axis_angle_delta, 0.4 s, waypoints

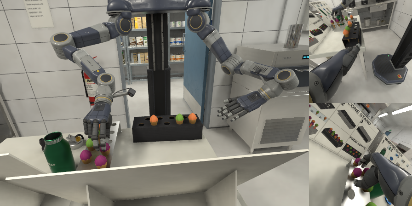R 606 -245 98, 38 -2 -93, 92 -6 38, 48, tips 14 15 124, 24 79 125, 6 78 125, -10 40 66, -21 39 59. L 384 319 56, -44 -14 -89, -25 97 -3, 28, tips 55 -104 74, 26 -141 100, 5 -154 102, -17 -145 97, -40 -123 85. Base. Camera 1067 -94 434, -91 4 -40, 7 100 -4

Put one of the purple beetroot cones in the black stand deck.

right position: 0.1 0.0 -0.7; rotation: 0.23 -0.92 0.31 0.1; thumb: 0.0 0.0 0.0; index: 0.0 0.1 0.0; middle: 0.0 0.0 0.0; ring: 0.0 0.0 0.0; little: 0.1 0.0 -0.1
left position: 0.0 0.1 0.0; rotation: 0.96 -0.29 0.00 0.4; gripper: 2.8; thumb: 0.0 0.0 0.0; index: 0.1 -0.2 -0.3; middle: 0.0 0.1 0.0; ring: 0.0 0.0 0.0; little: 0.0 0.0 0.0
base: 0.0 0.0 0.0
